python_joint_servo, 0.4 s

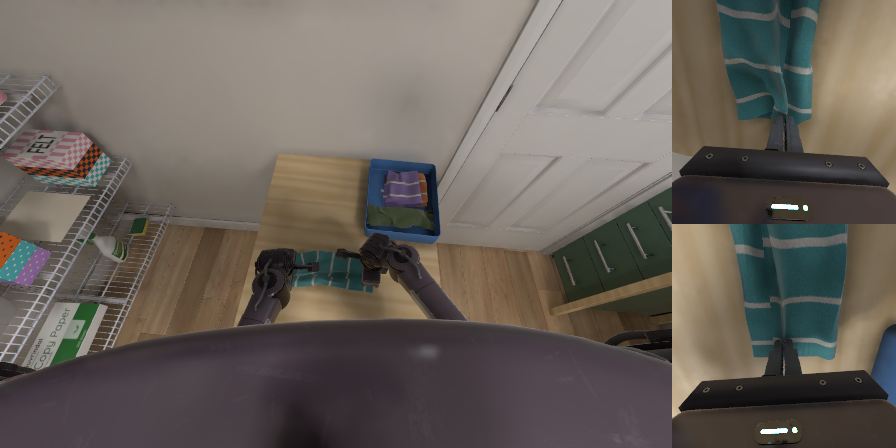R joints -2 9 -23 81 -25 -73 -34, 383 -113 776, 1 0 -100, 99 -14 1, 3. L joints -13 -3 -14 88 16 -62 -101, 397 127 785, 21 -3 -98, -97 14 -21, 2. Torso joints 896. Base. Camera 119 -3 1589, 49 -2 -87, -4 -100 0
right.servo_j([-0.034, 0.161, -0.409, 1.407, -0.445, -1.269, -0.586])
right.gripper.move(0.003)
left.servo_j([-0.236, -0.057, -0.252, 1.533, 0.285, -1.089, -1.758])
left.gripper.move(0.002)
torso.move(0.896)
base.move(0.000, 0.000, 0.000)

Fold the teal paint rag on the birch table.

right.servo_j([-0.029, 0.154, -0.405, 1.396, -0.449, -1.278, -0.588])
right.gripper.move(0.005)
left.servo_j([-0.237, -0.056, -0.253, 1.535, 0.285, -1.089, -1.758])
left.gripper.move(0.000)
